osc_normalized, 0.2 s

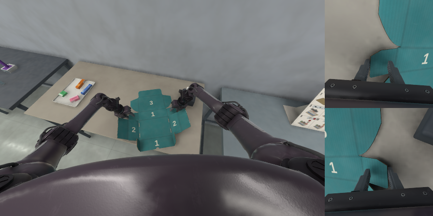R 569 -119 22, 5 35 -94, 11 -93 -34, 40. L 529 230 22, 7 -33 -94, 11 -94 34, 41. Base. Camera 124 -3 790, 52 -3 -85, -5 -100 0

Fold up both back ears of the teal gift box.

[0.002, 0.032, 0.012, 0.095, 0.006, -0.003, 0.28, 0.002, -0.028, 0.006, -0.084, -0.016, 0.001, 0.27, 0.000, 0.000, 0.000]
